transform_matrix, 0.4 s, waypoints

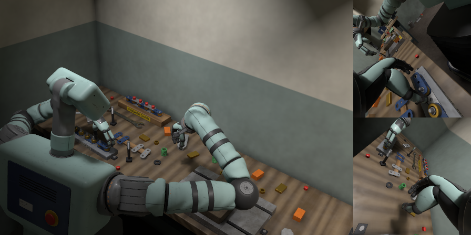R 472 -185 126, 0 0 -100, 58 81 0, 26, tips 13 20 104, 17 59 105, 4 58 105. L 417 121 55, 2 0 -100, 18 98 0, 69, tips 13 2 104, 18 -80 105, 3 -80 105. Base. Camera -497 -643 942, 75 37 -55, 46 -89 4
right matrix: -0.814 0.581 0.002 0.472 0.581 0.814 0.000 -0.185 -0.002 0.001 -1.000 0.126; gripper: 0.026; thumb: 0.013 0.020 0.104; index: 0.017 0.059 0.105; middle: 0.004 0.058 0.105
left matrix: -0.984 0.178 0.015 0.417 0.178 0.984 -0.004 0.121 -0.016 -0.001 -1.000 0.055; gripper: 0.069; thumb: 0.013 0.002 0.104; index: 0.018 -0.080 0.105; middle: 0.003 -0.080 0.105
base: 0.000 0.000 0.000

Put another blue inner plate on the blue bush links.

right matrix: -0.814 0.581 0.003 0.472 0.581 0.814 0.001 -0.185 -0.002 0.002 -1.000 0.126; thumb: 0.012 0.020 0.104
left matrix: -0.984 -0.176 0.007 0.444 -0.176 0.984 -0.006 0.113 -0.006 -0.008 -1.000 0.080; gripper: 0.073; thumb: 0.013 0.003 0.104; index: 0.018 -0.082 0.105; middle: 0.003 -0.082 0.105
